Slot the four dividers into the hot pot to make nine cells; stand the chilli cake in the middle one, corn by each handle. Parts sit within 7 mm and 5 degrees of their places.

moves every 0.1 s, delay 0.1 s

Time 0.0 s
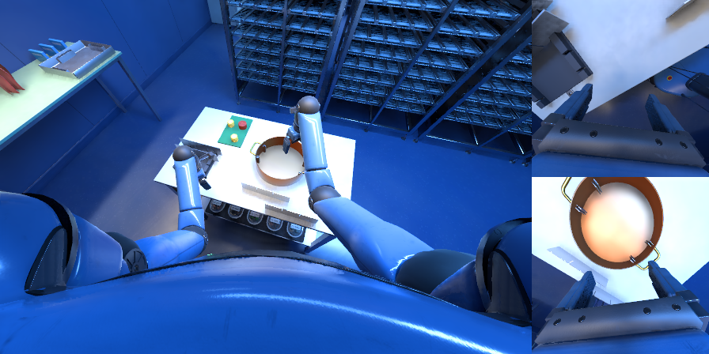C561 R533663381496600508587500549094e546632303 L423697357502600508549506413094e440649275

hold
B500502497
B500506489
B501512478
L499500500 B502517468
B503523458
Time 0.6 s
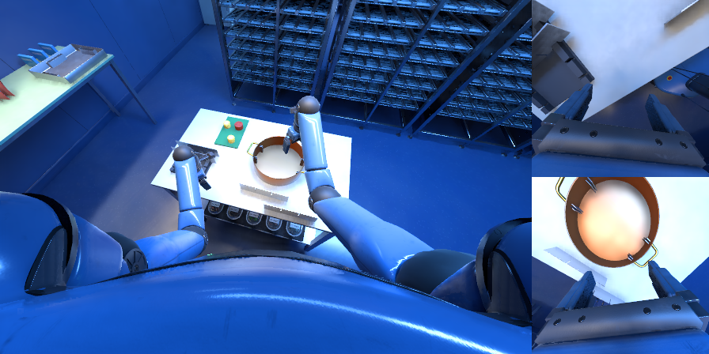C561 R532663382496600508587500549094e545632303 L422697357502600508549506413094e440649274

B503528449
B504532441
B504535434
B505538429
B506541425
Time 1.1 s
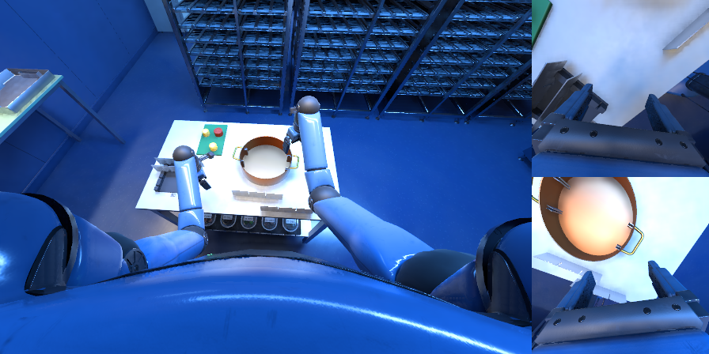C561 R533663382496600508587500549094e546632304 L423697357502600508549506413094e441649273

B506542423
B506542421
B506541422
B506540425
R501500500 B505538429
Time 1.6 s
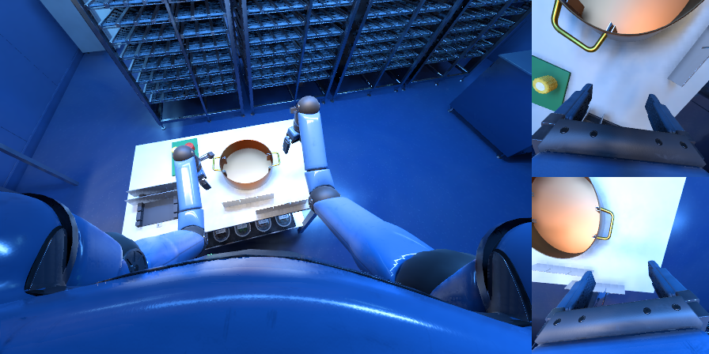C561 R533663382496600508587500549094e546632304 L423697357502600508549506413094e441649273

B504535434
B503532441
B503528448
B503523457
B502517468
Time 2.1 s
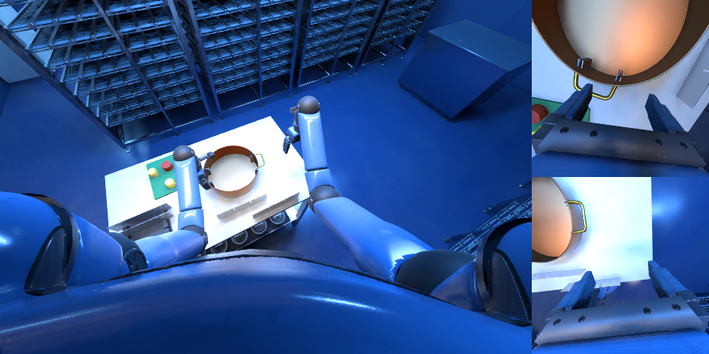C561 R533663382496600508587500549094e546632303 L423697357502600508549506413094e441649274

B501512478
B500506489
hold
hold
hold
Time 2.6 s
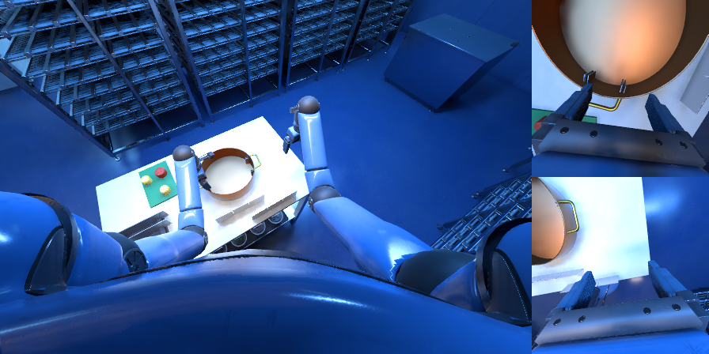C561 R533663381496600508587500549094e546632303 L423697357502600508549506413094e440649275

hold
hold
R501500499 L501500500500500500496
R510503493501501500500 L512500497501500499500
R520507485503503501500 L526499493503500498490
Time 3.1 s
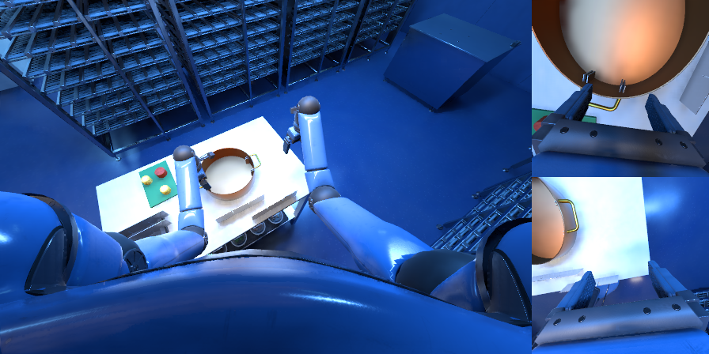C561 R534663381496600508587500549094e546632302 L424697356502600508549506413094e441649275

R531510477505504501500 L539499489504500498500
R539511472505505501500 L548499486504499497483
R541513470505505500500 L551499486504499496500
R540514471506505499500 L551499487505500495494
R540514471506506498500 L551500487504500494500
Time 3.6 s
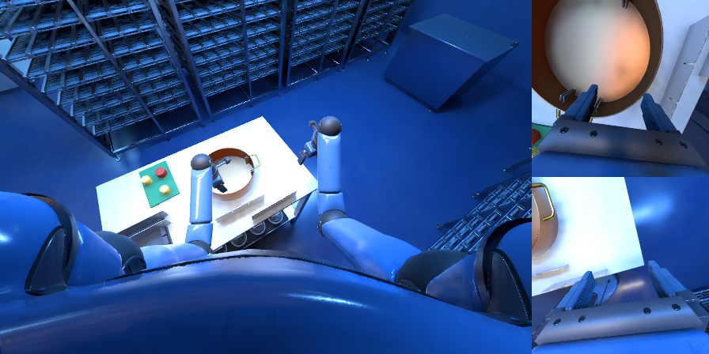C561 R551669368496598517591497542094e553643287 L447697351508599515550510414071e445652264

R540513471506506498500 L551500487503500494493
R540513471505505497500 L551500486503500494500
R541513471505506496500 L551499486503500493494
R542513471505506496500 L552499486502500493500
R542513471505506496500 L552499486501500493493
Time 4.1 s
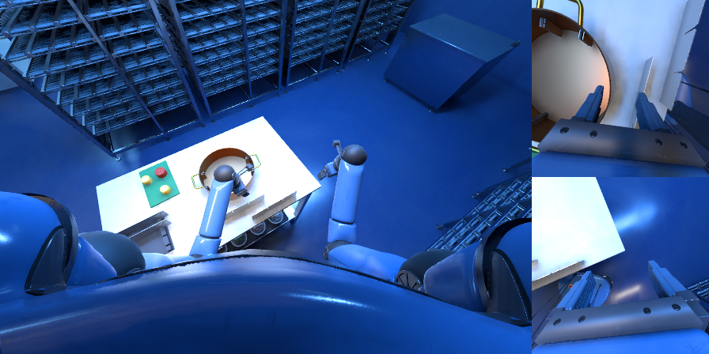C561 R574676352503596528594488530094e558651265 L475696343518596522552509415058e447653254

R542514470505506495500 L552500486501500492500
R541514470504506494500 L552501487501500492491
R541513471503506493500 L550504487500501492500
R540512472503506493500 L548507487500501492500
R533510476502505494500 L538511490500500493500
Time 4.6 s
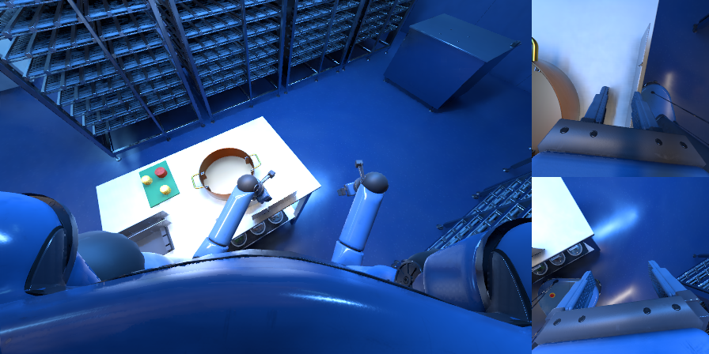C561 R597684336516592535595477519094e555653248 L503698335531592523552504415042e447653252

R524507483501504495500 L526514493499500495500
R513504491501502497500 L514512497
L504508500
R500500500 L500504501
hold
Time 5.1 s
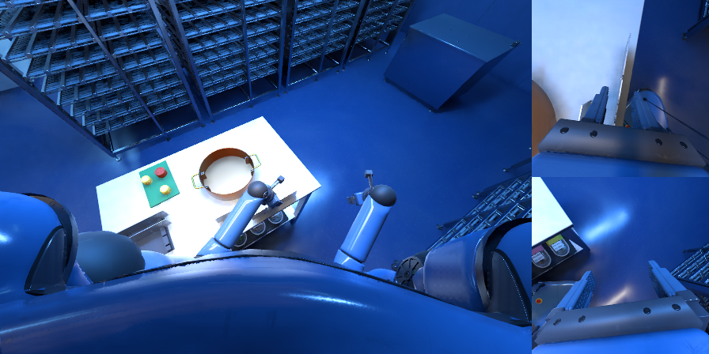C561 R606686329522591536595471514094e552653242 L513703333536591522552500415042e448653253

hold
hold
L501506499
L501514499500501500493
L500519499
L500522500500500500488
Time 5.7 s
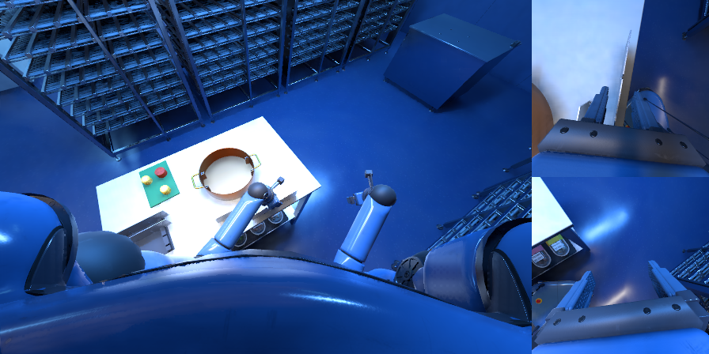C561 R606686329522591536595471514094e552653242 L513707333536591522552500414042e448653253

L500522500
L500519500
L500514500
L500510500
hold
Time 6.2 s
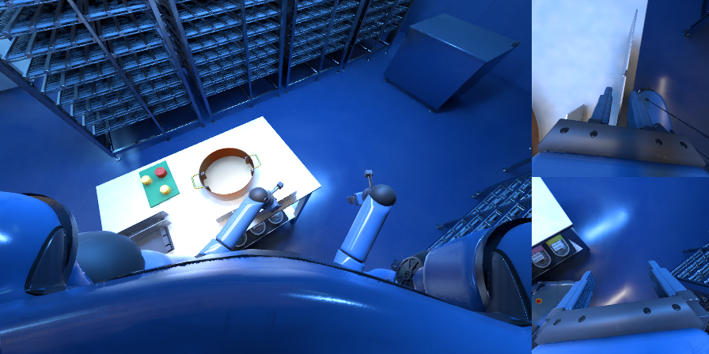C561 R606686329522591536595471514094e552653242 L513717333536591521552500414030e449653254

hold
hold
L499500500500500500470
hold
L500500499
hold
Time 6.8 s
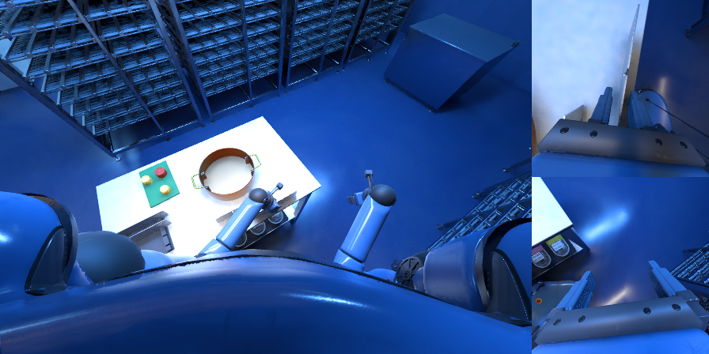C561 R606686329522591536595471514094e552653242 L513719333536591522552500414023e449653254

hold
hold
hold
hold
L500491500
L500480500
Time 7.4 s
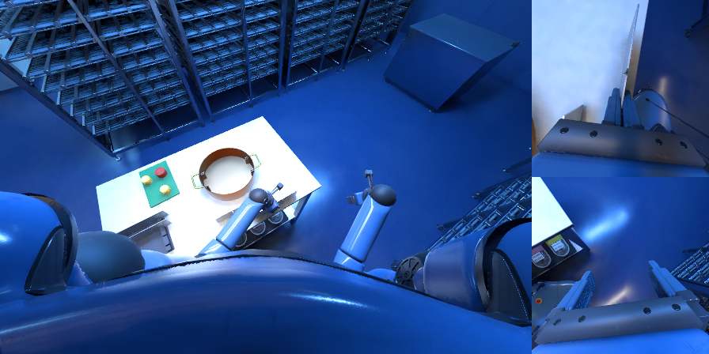C561 R606686329522591536595471514094e552653242 L513718332536591521552500414007e449653254

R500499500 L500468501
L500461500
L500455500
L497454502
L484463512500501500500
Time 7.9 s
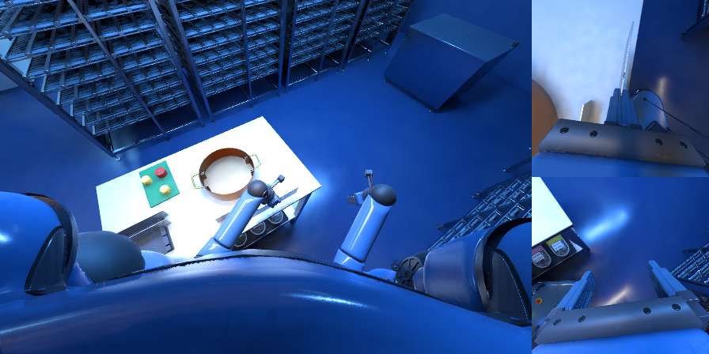C561 R606686329522591536595471514094e552653242 L513699333536591522552500414000e448653253

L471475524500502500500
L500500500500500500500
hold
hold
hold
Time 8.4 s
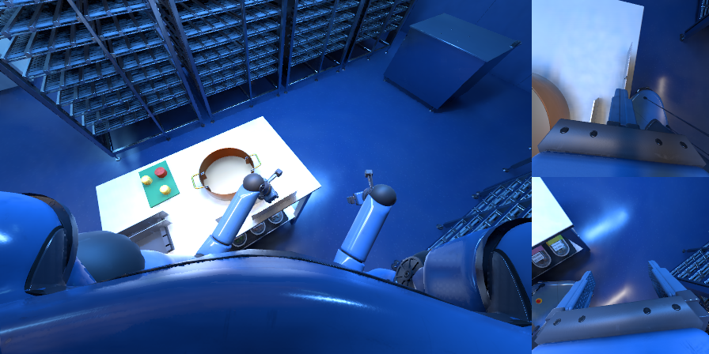C561 R606686329522591536595471514094e553653242 L510693335536591522551500414000e449653254

hold
L501502500500500500540
L505510497500500500540
L509518494499500500540
L507522494499499500536
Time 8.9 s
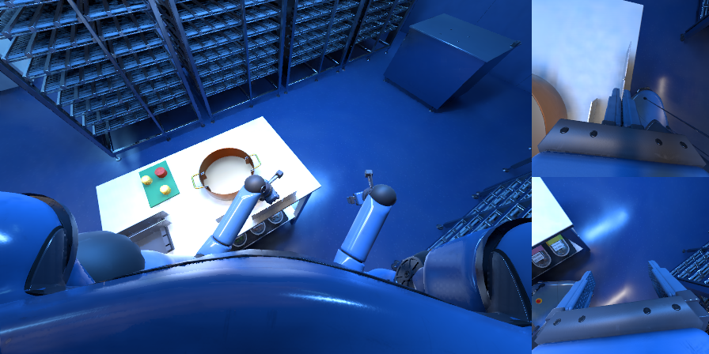C561 R606686329522591536595471514094e553653242 L512696334536591522551500414014e449653254

L503521497
L501514498
L500507499
hold
L500501500
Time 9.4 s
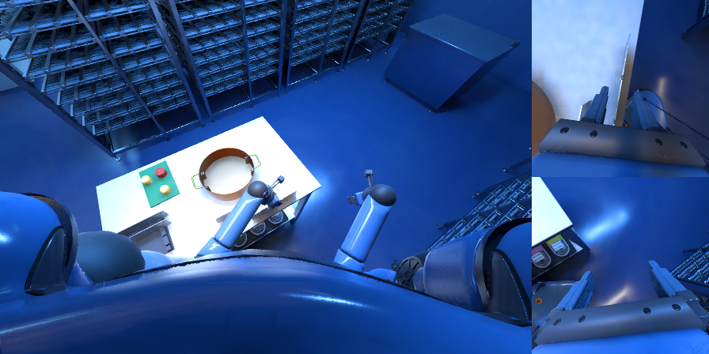C561 R606686329522591536595471514094e552653242 L513703333536591521552500415042e448653253

L500500500
hold
L500501500
L500509500501501500500
L500519500501501500490
L499526499
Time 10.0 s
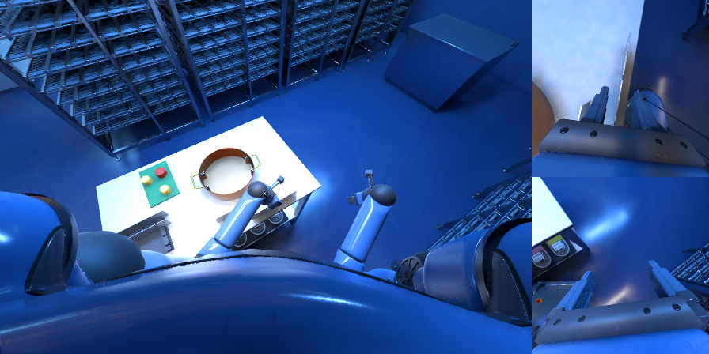C561 R606686329522591536595471514094e552653242 L513705333536591522551500414042e448653253

L500527500500500500486
L500522500
L500515500
L499508500
hold
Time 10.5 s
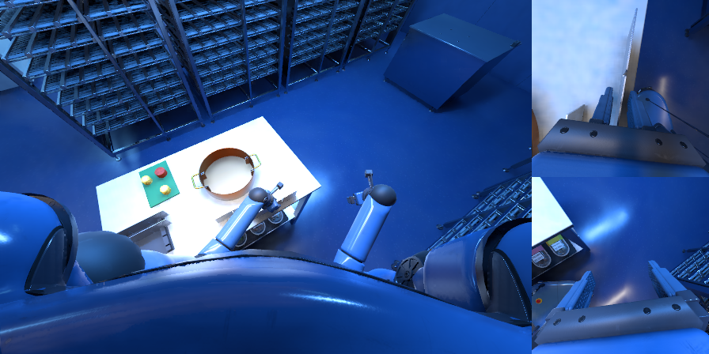C561 R606686329522591536595471514094e552653242 L513718333536591522551500414028e449653254

hold
L500499499500500500472
hold
L500500500
hold
hold
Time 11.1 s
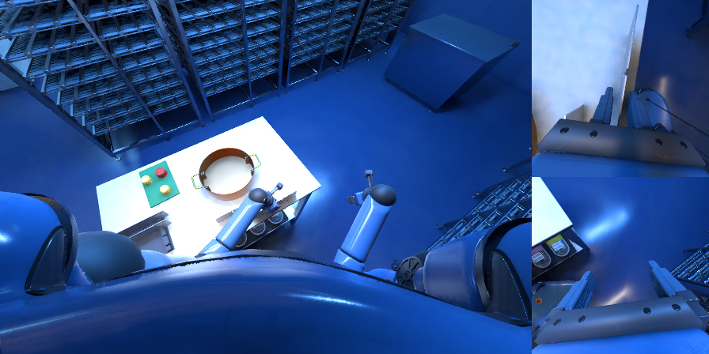C561 R606686329522591536595471514094e552653242 L513718333536591522551500414020e449653254

hold
hold
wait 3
L500490500
L500480500
L500469500
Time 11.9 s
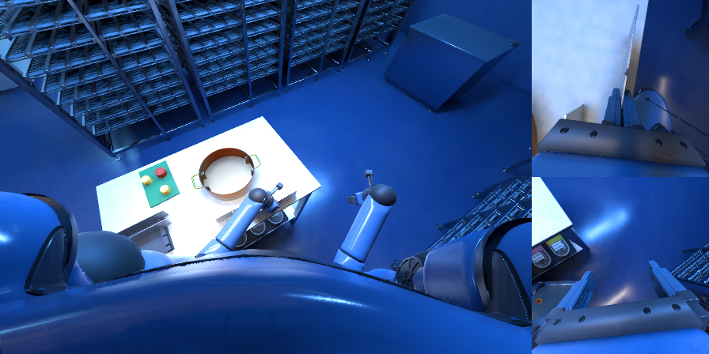C561 R606686329522591536595471514094e552653242 L513717333536591522551500414007e449653253

L500461499
L500455500
L497455503
L485462513
L472471524500501499500
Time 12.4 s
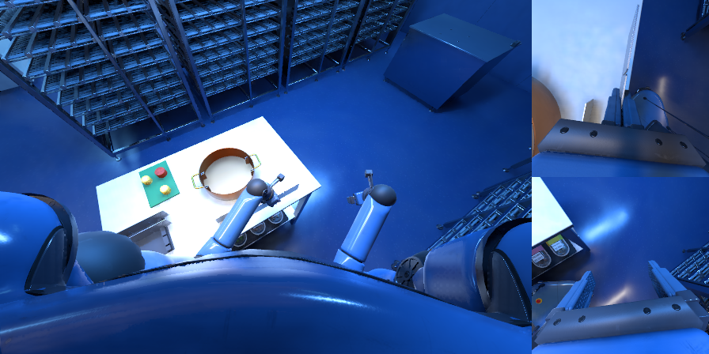C561 R606686329522591536595471514094e552653242 L512697333536591522551500414007e448653254

L462483532500502499500
L458492535500502500500
L457496535500502501500
L457498534501502501500
L457499534501502500500
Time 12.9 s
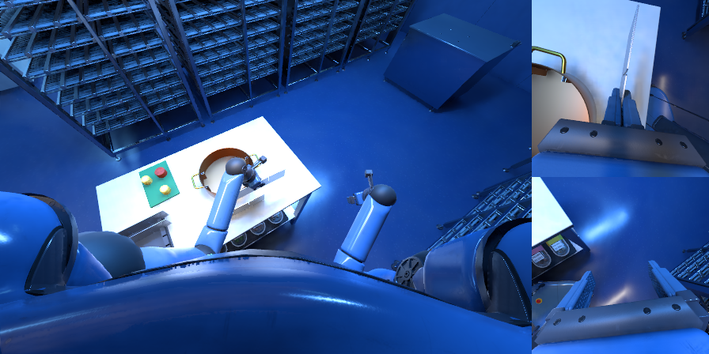C561 R606686329522591536595471514094e553653242 L493688349537591520548499412007e450652262

L457499535500502500500
L458498535
L457498535500501501500
L457499534501502501500
L457499534501502500500
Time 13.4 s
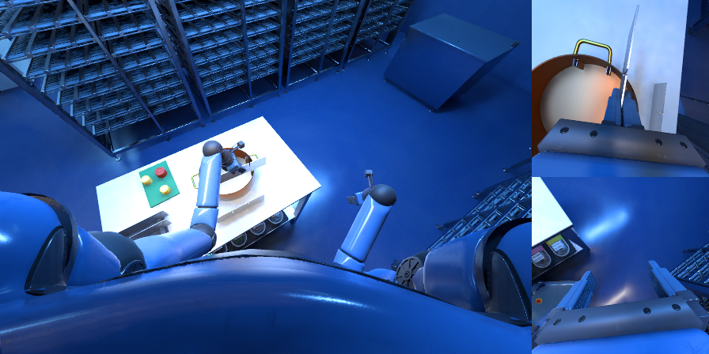C561 R606686329522591536595471514094e552653242 L469688368538591518545499411007e446648279

L458501534500502500500
L460504532500502501500
L467509527
L475513520
L486511510
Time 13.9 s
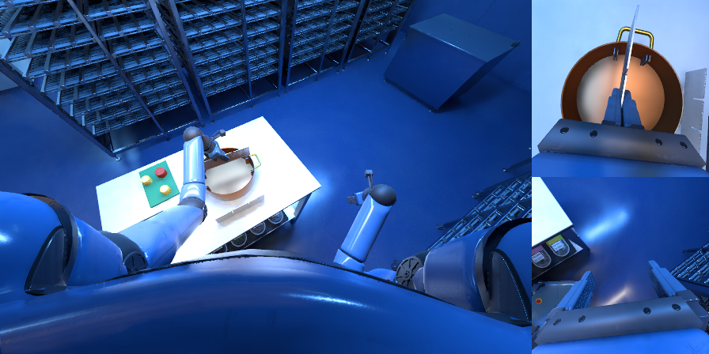C561 R606686329522591536595471514094e553653242 L448691386539591517541500409007e438639297

L495507503
L500503499
L501500499500501500500
L501499499
hold
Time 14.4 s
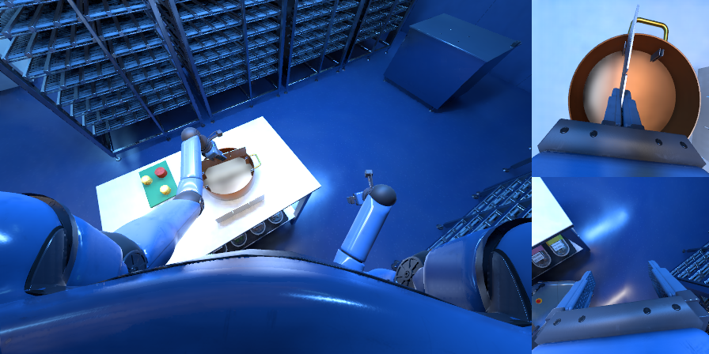C561 R606686329522591536595471514094e552653242 L444696389539591517541500409007e436637301

L500500499
L501504499
L501510498
L501513499
L500513499
